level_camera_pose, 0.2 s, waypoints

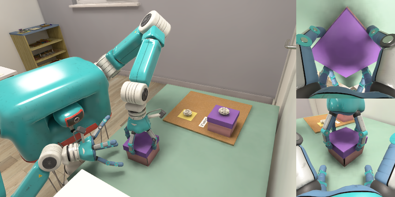R -161 495 514, 95 10 30, 15 70 -70, 126, tips 0 -97 107, 98 0 107, 0 73 123, -73 0 123. L -77 524 543, -2 100 2, 86 3 -50, 94, tips 0 55 124, 52 0 123, 0 -53 123, -53 0 123. Base. Camera 589, -5 53 85, 100 10 0
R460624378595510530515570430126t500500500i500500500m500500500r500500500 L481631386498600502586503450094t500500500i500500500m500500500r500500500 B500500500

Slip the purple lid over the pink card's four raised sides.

Rm500499501 L481631386495600503586505450079t500495500i486498499m502514500r513498500 B499500500
